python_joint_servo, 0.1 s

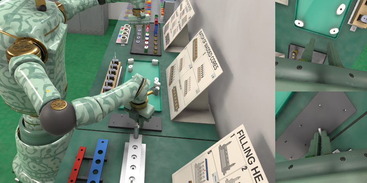R joints 98 64 -93 109 113 -89 20, 505 -302 27, 9 12 -99, 78 -62 0, 5. L joints 113 49 -86 99 -118 112 -81, 543 233 170, 7 -12 -99, -99 8 -8, 30. Torso joints 225. Base. Camera 411 -941 678, 10 79 -60, 100 -8 5
right.servo_j([1.719, 1.119, -1.631, 1.904, 1.968, -1.554, 0.344])
right.gripper.move(0.005)
left.servo_j([1.969, 0.855, -1.504, 1.724, -2.054, 1.960, -1.411])
left.gripper.move(0.030)
torso.move(0.225)
base.move(0.000, 0.000, 0.000)

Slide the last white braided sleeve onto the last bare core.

right.servo_j([1.768, 1.126, -1.619, 1.916, 2.036, -1.614, 0.379])
right.gripper.move(0.007)
